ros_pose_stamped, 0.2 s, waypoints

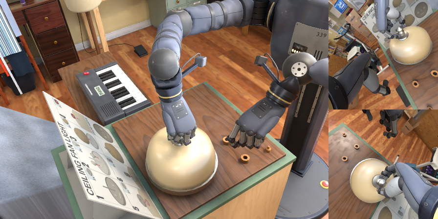R 618 -130 178, -11 -39 -91, 24 88 -41, 25, tips 16 24 125, 24 65 125, 6 64 126, -10 40 66, -22 39 60. L 540 40 184, 0 0 -100, -94 34 0, 32, tips 16 -14 108, 16 -79 109, 6 -44 74, -10 -40 66, -21 -39 60. Camera 1018 266 778, -49 -55 -67, -68 73 -9
right_pose: {position: {x: 0.6178, y: -0.1299, z: 0.1777}, orientation: {x: -0.128, y: -0.970, z: 0.206, w: 0.028}}
right_gripper: {position: 0.0254}
right_thumb: {thumb_x: 0.0155, thumb_y: 0.0243, thumb_z: 0.1245}
right_index: {index_x: 0.0237, index_y: 0.0650, index_z: 0.1254}
right_middle: {middle_x: 0.0060, middle_y: 0.0644, middle_z: 0.1259}
right_ring: {ring_x: -0.0100, ring_y: 0.0402, ring_z: 0.0662}
right_little: {little_x: -0.0215, little_y: 0.0390, little_z: 0.0598}
left_pose: {position: {x: 0.5404, y: 0.0401, z: 0.1842}, orientation: {x: 0.575, y: -0.818, z: 0.001, w: 0.001}}
left_gripper: {position: 0.0323}
left_thumb: {thumb_x: 0.0155, thumb_y: -0.0143, thumb_z: 0.1077}
left_index: {index_x: 0.0158, index_y: -0.0794, index_z: 0.1087}
left_middle: {middle_x: 0.0065, middle_y: -0.0436, middle_z: 0.0740}
left_ring: {ring_x: -0.0097, ring_y: -0.0400, ring_z: 0.0658}
left_little: {little_x: -0.0213, little_y: -0.0388, little_z: 0.0598}

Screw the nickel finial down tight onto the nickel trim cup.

right_pose: {position: {x: 0.6171, y: -0.1307, z: 0.1775}, orientation: {x: -0.126, y: -0.970, z: 0.206, w: 0.028}}
right_gripper: {position: 0.0082}
right_thumb: {thumb_x: 0.0154, thumb_y: 0.0360, thumb_z: 0.1226}
right_index: {index_x: 0.0237, index_y: 0.0618, index_z: 0.1244}
right_middle: {middle_x: 0.0060, middle_y: 0.0628, middle_z: 0.1239}
right_ring: {ring_x: -0.0099, ring_y: 0.0402, ring_z: 0.0632}
right_little: {little_x: -0.0205, little_y: 0.0389, little_z: 0.0568}
left_pose: {position: {x: 0.5401, y: 0.0399, z: 0.1841}, orientation: {x: 0.575, y: -0.818, z: 0.001, w: 0.001}}
left_gripper: {position: 0.0325}
left_thumb: {thumb_x: 0.0155, thumb_y: -0.0141, thumb_z: 0.1077}
left_index: {index_x: 0.0158, index_y: -0.0795, index_z: 0.1087}
left_middle: {middle_x: 0.0065, middle_y: -0.0439, middle_z: 0.0738}
left_ring: {ring_x: -0.0098, ring_y: -0.0400, ring_z: 0.0658}
left_little: {little_x: -0.0207, little_y: -0.0386, little_z: 0.0593}
